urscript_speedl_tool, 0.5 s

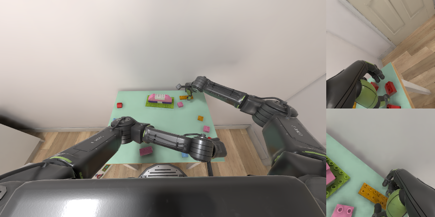R 165 573 511, 1 100 -1, -6 1 100, 28, tips 16 17 107, 16 77 107, 6 44 74, -10 40 66, -21 39 59. L 219 545 120, -2 99 16, -99 0 -12, 37, tips 15 -21 125, 24 -73 125, 6 -73 125, -10 -40 66, -21 -39 59. Base. Head -1 55. Camera 1347, 0 82 57, 100 0 0

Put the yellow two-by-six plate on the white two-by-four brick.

speedl(in_tool([0.001, 0.000, 0.045, 0.00, 0.00, 0.00]), a=5) # right
rq_move(179) # right
set_thumb([0.000, 0.000, 0.000]) # right
set_index([0.000, 0.000, 0.000]) # right
set_middle([0.000, 0.000, 0.000]) # right
set_ring([0.000, 0.000, 0.000]) # right
set_little([0.000, 0.000, 0.000]) # right
speedl(in_tool([0.000, 0.000, 0.000, 0.00, 0.00, 0.00]), a=5) # left
rq_move(155) # left
set_thumb([0.000, 0.000, 0.000]) # left
set_index([0.000, 0.000, 0.000]) # left
set_middle([0.000, 0.000, 0.000]) # left
set_ring([0.000, 0.000, 0.000]) # left
set_little([0.000, 0.000, 0.000]) # left
set_base([0.000, 0.000, 0.000])
set_head([0.00, 0.00])
